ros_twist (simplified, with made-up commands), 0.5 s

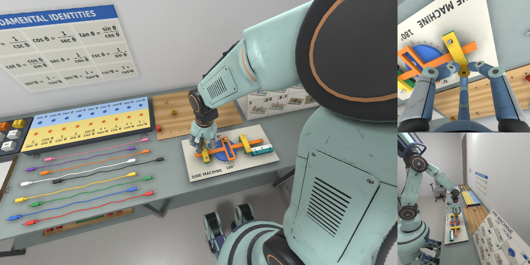R 348 102 71, 1 1 -100, 80 59 1, 19, tips 0 -16 146, 16 8 146, -16 10 146. Base. Camera 45 193 635, 53 -13 -84, -24 -97 0

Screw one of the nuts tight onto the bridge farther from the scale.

twist: {linear: {x: 0.003, y: 0.001, z: -0.001}, angular: {x: 0.02, y: 0.00, z: -2.06}}
gripper: {position: 0.004}
thumb: {thumb_x: 0.000, thumb_y: 0.000, thumb_z: 0.000}
index: {index_x: 0.000, index_y: 0.000, index_z: 0.000}
middle: {middle_x: 0.000, middle_y: 0.000, middle_z: 0.000}
cmd_vel: {linear: {x: 0.000, y: 0.000}, angular: {z: 0.000}}
